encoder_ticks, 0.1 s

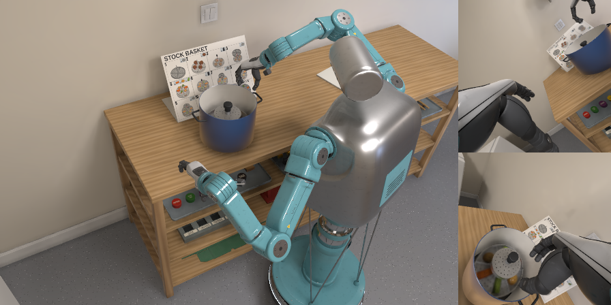R joints 125 10 -98 97 78 -74 80, 500 45 1131, 4 1 -100, 98 20 5, 46, tips 15 16 124, 24 78 126, 6 77 125. L joints -13 44 80 122 90 -97 -19, 292 520 1092, 34 -6 -94, -92 16 -34, 96, tips 15 12 123, 21 -106 124, 4 -106 125. Torso joints 300. Base. Camera -393 1113 2128, 48 -52 -70, -72 -70 3
3475,2165,932,3155,2933,1204,2956,46,15,16,124,24,78,126,6,77,125,1905,2545,2962,3434,3071,950,1835,96,15,12,123,21,-106,124,4,-106,125,300,0,0,2048

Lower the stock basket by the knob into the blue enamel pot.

3512,2216,940,3293,2950,1156,3056,47,15,15,124,24,78,125,6,78,125,1905,2545,2962,3434,3071,950,1836,96,15,12,123,21,-106,124,4,-106,125,299,0,0,2048
